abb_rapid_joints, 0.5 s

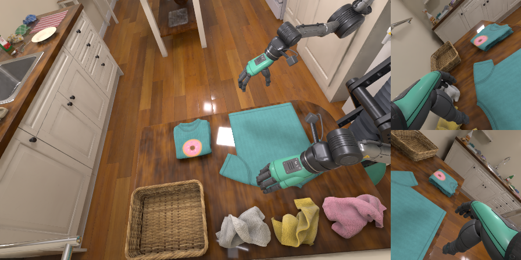R joints 18 13 -25 103 3 -80 27, 508 -118 948, 0 0 -100, 100 0 0, 86, tips 15 -3 125, 21 96 125, 4 99 125, -12 97 122, -28 98 106. L joints 17 29 -13 97 23 -70 16, 533 272 940, -1 0 -100, -100 0 1, 86, tips 15 3 125, 21 -97 126, 4 -99 125, -12 -97 122, -28 -98 106. Torso joints 387. Base. Camera 681 465 1556, 13 -56 -82, -98 7 -20
T_ROB_R: MoveAbsJ [17.8,13.1,-24.5,103.1,3.0,-79.5,26.8], vmax, fine, tool0;
T_ROB_R: g_MoveTo 85.6;
T_ROB_R: Set_thumb [15.1,-3.3,124.6];
T_ROB_R: Set_index [20.9,95.7,125.4];
T_ROB_R: Set_middle [4.0,98.9,125.3];
T_ROB_R: Set_ring [-12.4,97.0,121.6];
T_ROB_R: Set_little [-28.2,97.7,105.7];
T_ROB_L: MoveAbsJ [17.1,28.9,-12.9,97.0,22.7,-70.2,15.6], vmax, fine, tool0;
T_ROB_L: g_MoveTo 86.5;
T_ROB_L: Set_thumb [15.3,3.4,124.9];
T_ROB_L: Set_index [20.9,-96.7,125.6];
T_ROB_L: Set_middle [4.0,-99.5,125.3];
T_ROB_L: Set_ring [-12.4,-97.4,121.6];
T_ROB_L: Set_little [-27.8,-97.9,105.7];
Set_torso [387.0];
Set_base [0.0,0.0,0.0];

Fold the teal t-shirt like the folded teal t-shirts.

T_ROB_R: MoveAbsJ [25.1,11.9,-28.0,91.0,4.4,-74.1,28.8], vmax, fine, tool0;
T_ROB_R: g_MoveTo 69.6;
T_ROB_R: Set_thumb [15.2,3.8,124.6];
T_ROB_R: Set_index [20.9,86.7,125.4];
T_ROB_R: Set_middle [4.1,89.2,125.2];
T_ROB_R: Set_ring [-12.3,87.3,121.6];
T_ROB_R: Set_little [-28.0,88.2,109.7];
T_ROB_L: MoveAbsJ [29.8,19.5,-19.9,79.4,16.8,-65.7,16.2], vmax, fine, tool0;
T_ROB_L: g_MoveTo 72.1;
T_ROB_L: Set_thumb [15.2,-4.2,124.7];
T_ROB_L: Set_index [20.9,-87.4,125.8];
T_ROB_L: Set_middle [4.1,-90.7,125.2];
T_ROB_L: Set_ring [-12.4,-89.2,121.5];
T_ROB_L: Set_little [-27.7,-91.4,108.9];
